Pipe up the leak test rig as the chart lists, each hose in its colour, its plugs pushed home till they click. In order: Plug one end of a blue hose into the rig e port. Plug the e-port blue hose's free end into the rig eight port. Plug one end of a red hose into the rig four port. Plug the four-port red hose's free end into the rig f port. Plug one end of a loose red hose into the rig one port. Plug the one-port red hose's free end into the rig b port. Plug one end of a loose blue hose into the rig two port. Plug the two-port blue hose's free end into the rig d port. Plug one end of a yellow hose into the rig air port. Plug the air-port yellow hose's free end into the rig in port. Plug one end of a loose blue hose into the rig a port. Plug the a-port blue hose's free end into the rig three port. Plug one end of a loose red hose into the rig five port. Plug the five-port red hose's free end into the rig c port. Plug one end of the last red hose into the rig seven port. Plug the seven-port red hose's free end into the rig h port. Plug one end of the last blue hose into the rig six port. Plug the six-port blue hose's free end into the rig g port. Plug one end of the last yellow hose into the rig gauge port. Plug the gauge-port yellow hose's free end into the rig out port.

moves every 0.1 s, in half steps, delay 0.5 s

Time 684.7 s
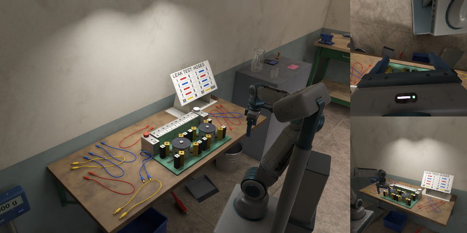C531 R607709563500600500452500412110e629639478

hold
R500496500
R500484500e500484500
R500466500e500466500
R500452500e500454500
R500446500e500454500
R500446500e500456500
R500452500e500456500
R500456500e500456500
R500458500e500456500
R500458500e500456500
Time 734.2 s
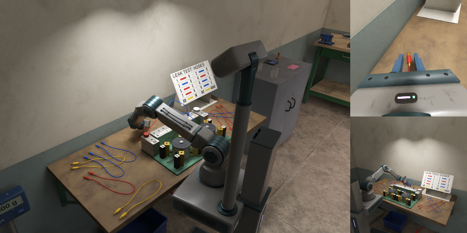C531 R458768668524556580596500472029e480676565

hold
R500500500500498500471
hold
R500500500500500500500
hold
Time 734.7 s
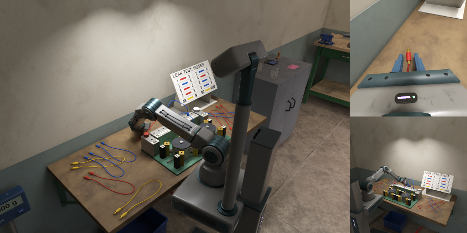C531 R458772668523556580596500473029e479679566

hold
hold
R500486500
R502470498498500502500
R510442490496500508500
R520424480490502514500
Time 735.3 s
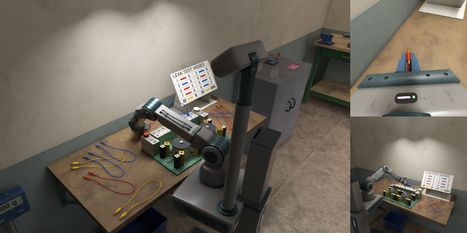C531 R458772668522556580596500473012e479679566

R530404470484504522500
R538398462478506530500
R546396458474506532500
R546396454472506534500
R546394454472508532500
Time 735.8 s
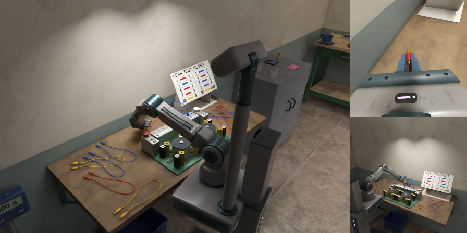C531 R459765667520558579596503473012e480674565

R546396454470508532500
R554410452470510530500
R568430450468510530500
R586458447468510528500
R600480445466510528500
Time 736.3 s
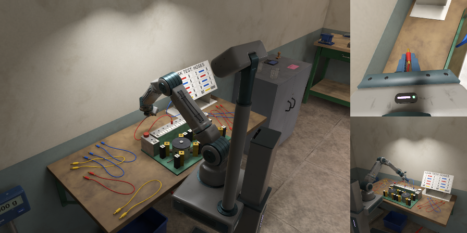C531 R469739657506575566592522466012e501642562

R610498447464512526500
R614502451464512524500
R616504463464512522500
R618504477462512522500
R622504495462514522500
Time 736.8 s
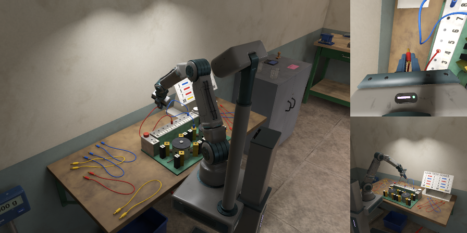C531 R485722644490589545581534452012e532622558

R622502507462514522500
R622502513460512520500
R620506519460512518500
R614516529460512514500
R606526539460512512500
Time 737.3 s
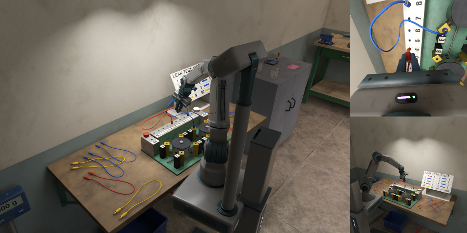C531 R513722635474595519568532434012e557618555

R592538547462512512500
R580548549466510510500
R558554540474508506500
R536554528482506504500
R516544514
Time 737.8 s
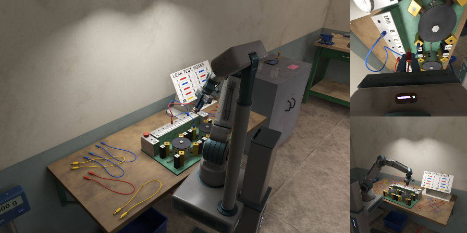C531 R543723639460591492555517418012e576626565

R506532504498500500500
hold
hold
R500500500
hold
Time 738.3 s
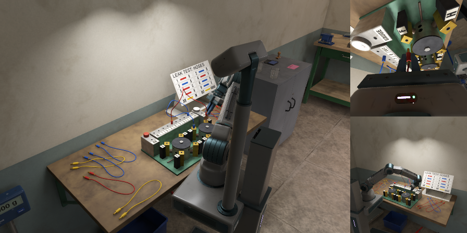C531 R559736649452584474549500413012e586647583

hold
hold
hold
hold
hold
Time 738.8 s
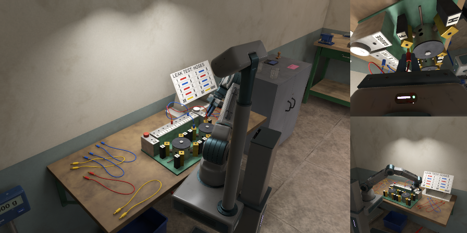C531 R559738649452584473549500413012e587650585

hold
hold
hold
hold
R496506502498500502500
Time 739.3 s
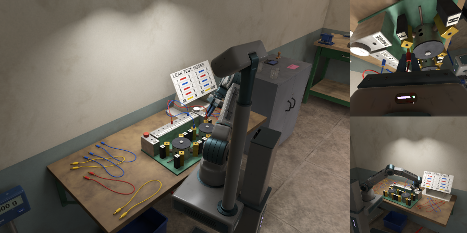C531 R559739649452584474549500413012e587650585

R494512504
R496518504498500502500
R498516502
R500514500
R500514500
R500516500
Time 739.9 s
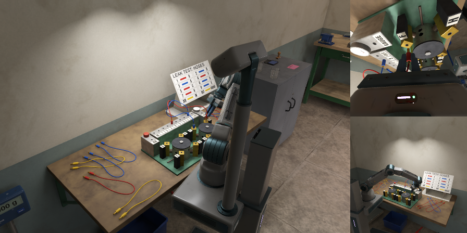C531 R559739649452584473549500413012e587650585

R500516500
R498514500
hold
hold
hold
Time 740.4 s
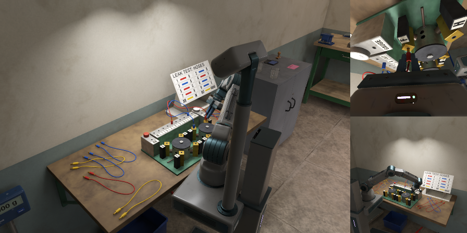C531 R558743650451583473549500413012e587653587

hold
R498504500
R498514500
R498524500
R498530500
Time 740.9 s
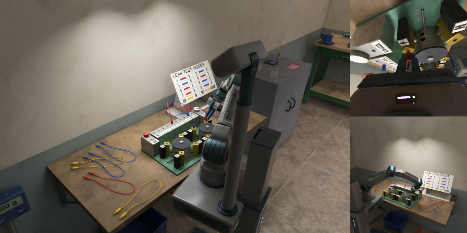C531 R559745650452583473549500413013e588654588

R496532498502500498500
R496528498
hold
hold
hold
R498516500500500498500
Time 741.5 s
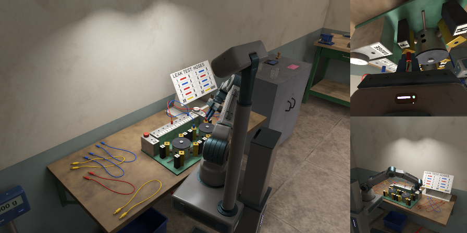C531 R559746650451582472549500413013e588656588

R498508500
R500502500
R500498500500500498500
hold
hold
R500498500500500500514
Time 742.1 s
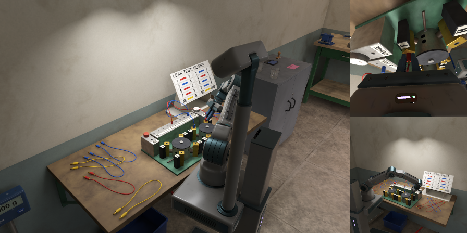C531 R559747650451583473549501413013e588656588

hold
hold
hold
R500498500
R504488502
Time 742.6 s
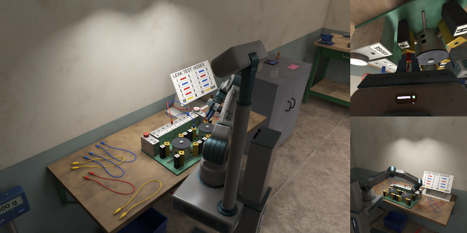C531 R559747650451583472549500413013e588655588

R512472506
R522446512
R530424518
R530408518
R522406512502498502509
R494422494508492504500
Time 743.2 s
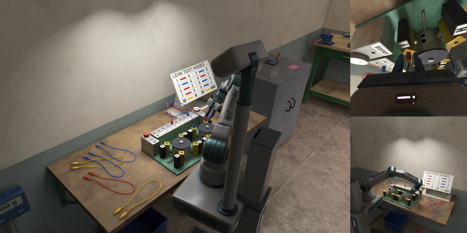C531 R559746650451583472549500413027e588655588

R462446474514484506500
R426474453520478508500
R406494439524476510500
R394504431526474512500
R391504429528472512500
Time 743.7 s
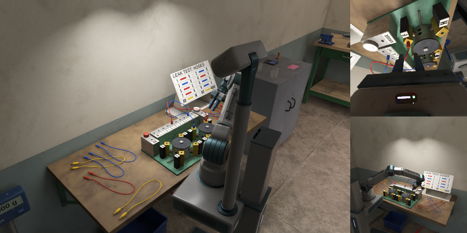C531 R565727654451583473549501413036e588651585

R392504431528472510500
R392502431528472508500
R392502431526472508500
R392500431528472508500
R394500431528472508500
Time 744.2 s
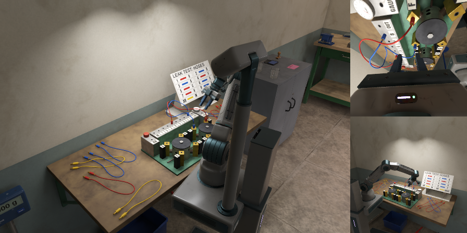C531 R548720642449584479563519425036e584636574

R394498431528472508500
R394500433528472506500e488484478
R394502433528472504500e508498492
R394500433528474504500e510504504
R392498431528474506500e496502508
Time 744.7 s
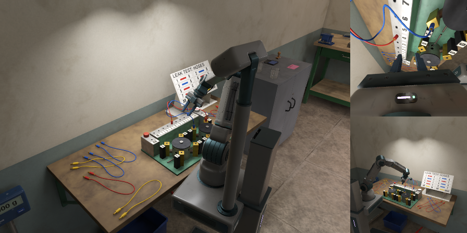C531 R520721625448584487576540449036e577625562

R390498431528472506500e474498506
R392500431530472504500e452492500
R392498433530472502500e434486492
R392498431530472502500e422482487
R392498431528474502500e412482479
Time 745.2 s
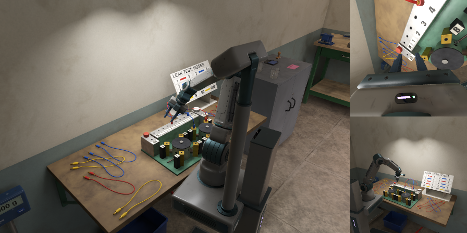C531 R493721608446584495583552480036e575622558

R394498431528474502500e406484469
R394496433530474500500e406486463
R394496433530474500500e408492461
R402496439526476500500e414496459
R414496445524478500500e420496453
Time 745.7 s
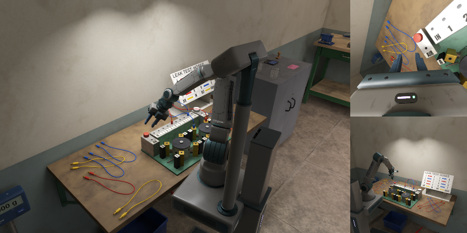C531 R466721591445583503583555514036e562619557

R422498449522480500500e424498451
R426506451522482498500e424502449
R428514455522482498500e424510447
R432526456522482498500e422514443
R440540460520482498500e416520439
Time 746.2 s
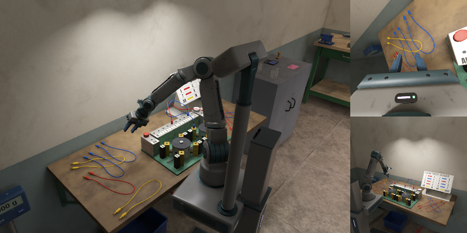C531 R439721574443582511576547545036e539617549

R444552462520482496500e412526431
R444564464522480496500
R442572462526480496500
R442580462526478496500
R438586458528478494500e399580389
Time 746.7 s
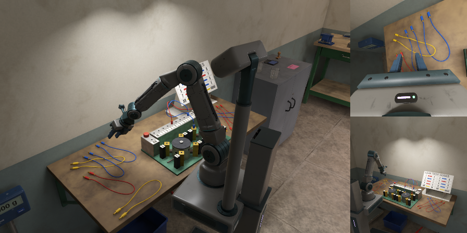C531 R421724563443580517568535565036e519618537

R438590462528478494500
R446588464524482494500
R462574474518488496500
R482552488510494498500
R494532496
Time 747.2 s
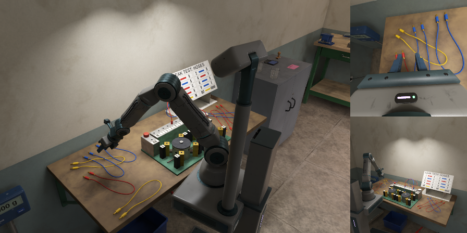C531 R406740553442578523556518581036e496628518

hold
hold
R500500500
hold
hold
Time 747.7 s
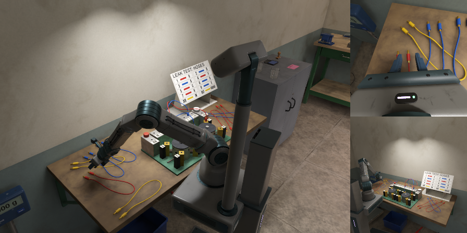C531 R395759546442577528545500590036e478648498

hold
R498514502500498498493
R494528502
R492540502498500496500
R492540500
R494536502
R498530502
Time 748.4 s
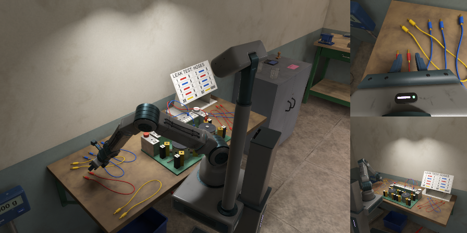C531 R394761546442577529545500590036e477650497

R498520500
R500512500
R500506500
hold
hold
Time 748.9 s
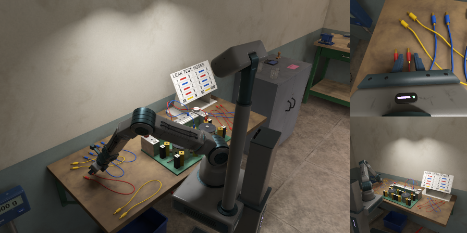C531 R393769546444578528544500590029e473656498

R500500500500500500472
hold
hold
hold
hold
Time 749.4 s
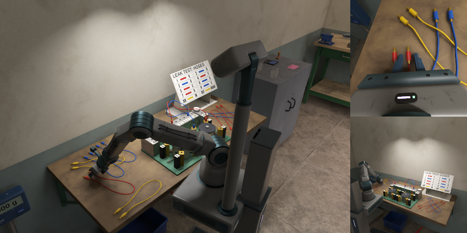C531 R393773546444578528544500590029e472659497

hold
R502486500
R504468500496502500500
R514440500488510504500
R526420502478520510500
R542406502464532516500
R552400502454540520500
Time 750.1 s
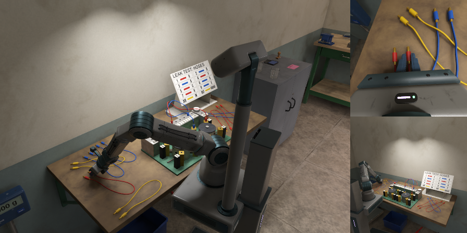C531 R393773546444578528544500590013e472659497

R558396504448544524500
R560396502448542526500
R560394502446542526500
R560396504446540526500
R562406510448540524500
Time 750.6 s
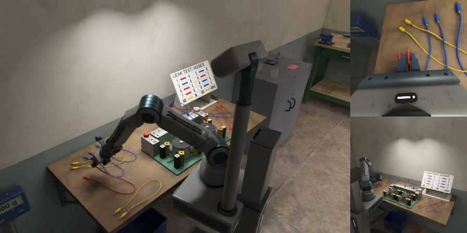C531 R399755546441578523558520579013e481644504

R564422516448542520500
R566450530448544516500
R566472548448546512500
R560492564448548508500e554490548
R553498578450550506500e544496550
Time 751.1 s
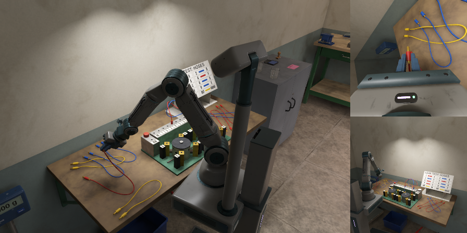C531 R413729547431571513570562536013e506622519

R551500594452554508500e536500548
R553500606452556510500
R559500620454560512500
R567500630456562514500
R577500631458562516500
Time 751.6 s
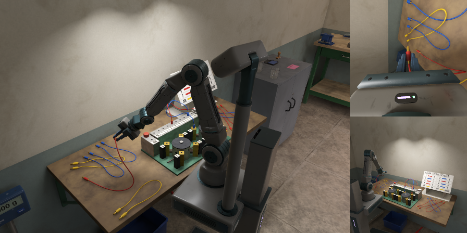C531 R429719558427567511564574477013e526614529

R587500625460562518500
R597500617460562520500
R601504603460560520500
R599514583460558522500
R592524561460554522500
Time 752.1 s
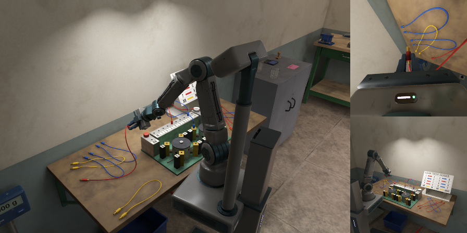C531 R444719586428566522531559425013e535614541

R586536527462548522500
R580544501464540522500
R554550504472530518500
R526552522480520512500
R504546524490510506500
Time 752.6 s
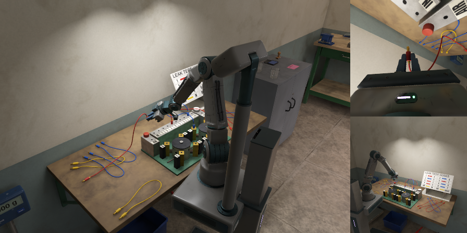C531 R468721612431563536477529407013e545615548

R500532510
R500516498
hold
hold
hold
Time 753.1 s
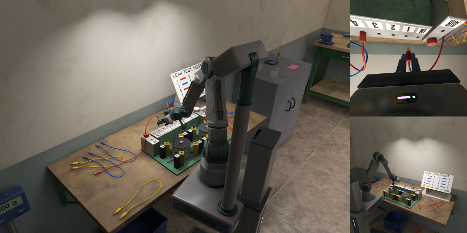C531 R482733616432562540450501414013e550619557

hold
R504504498500500502500
R508512496
R510516496
R504516498
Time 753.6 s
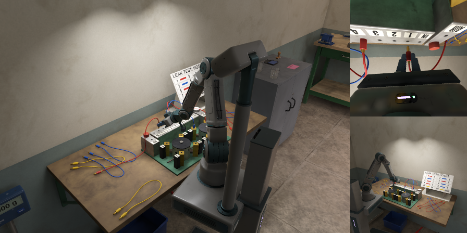C531 R482736617432562540449500414013e549621561

R502516498
R500516498
R500514500
R500514500
R500516500
hold
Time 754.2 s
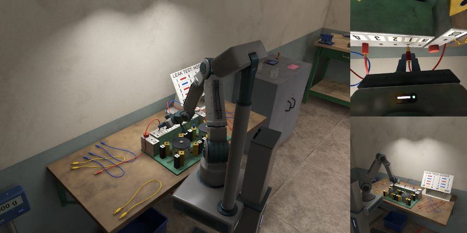C531 R484739616432561540449500414013e549623563

hold
R498502500
R498490500
R498478500
R500470498
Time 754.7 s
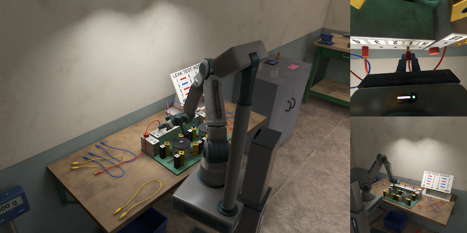C531 R484740616431560541449500414013e548624566

R502478500
hold
R500498502
hold
hold
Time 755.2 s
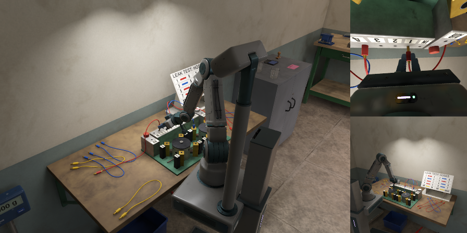C531 R483738616432561540449500414013e549623563

hold
hold
hold
R496506500502500502500
R494514502502500504500
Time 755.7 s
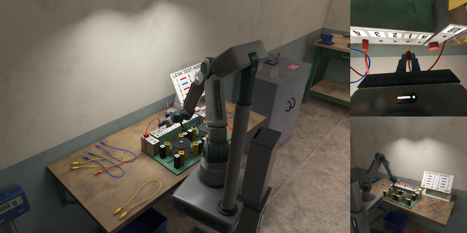C531 R484736616432561540449500414013e550621561

R494520502
R496520502500500502500
R498516500
R500516500
R500514500
R500514500
R500510498500500500500
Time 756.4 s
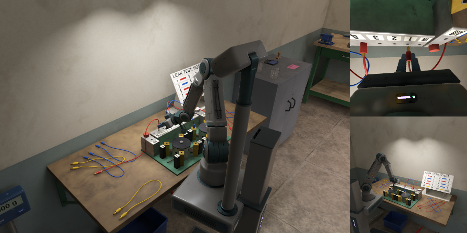C531 R483738616431560541449500414013e549623564

hold
R500504498
hold
hold
R500512500498500498500
